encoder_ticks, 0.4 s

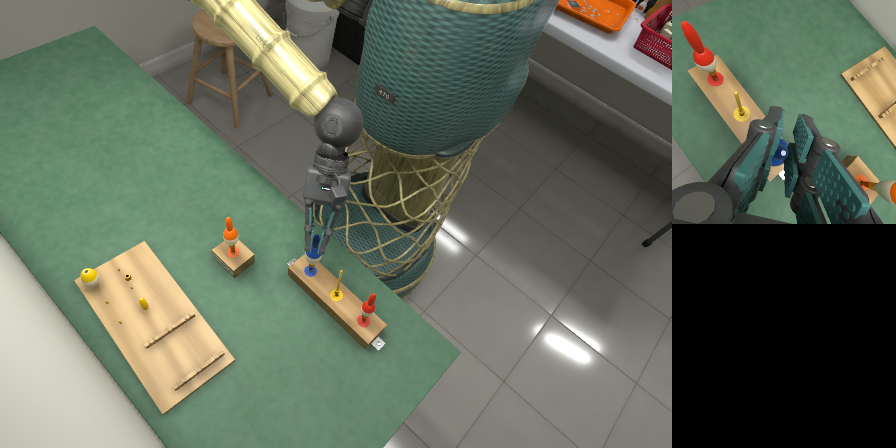R joints 118 18 70 122 -105 -56 76, 617 166 979, 44 29 -85, 58 -82 2, 13. Torso joints 571. Base. Camera 1005 439 1735, -48 -30 -82, -67 73 13
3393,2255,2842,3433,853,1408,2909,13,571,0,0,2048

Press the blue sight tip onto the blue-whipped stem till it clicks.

3397,2256,2843,3433,857,1408,2906,0,571,0,0,2048
